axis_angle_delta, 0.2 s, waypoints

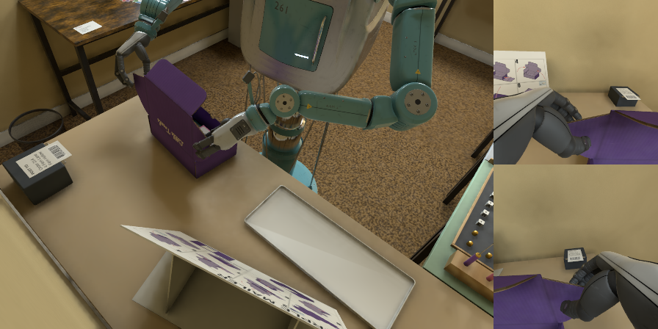R 441 -310 184, 38 60 -71, 84 -54 0, 29, tips 15 25 124, 21 68 126, 4 69 125. L 517 -12 183, 4 -71 -70, -100 -7 0, 30, tips 15 -25 124, 21 -69 125, 4 -69 125. Base. Camera 976 357 790, -58 -30 -76, -54 84 8

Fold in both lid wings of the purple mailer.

right position: 0.0 0.0 0.0; gripper: 1.8; thumb: 0.0 0.5 0.0; index: 0.0 -0.5 0.0; middle: 0.0 -0.5 0.0
left position: 0.0 0.0 0.0; gripper: 2.2; thumb: 0.0 -0.4 0.0; index: 0.0 0.3 0.0; middle: 0.0 0.4 0.0
base: 0.0 0.0 0.0
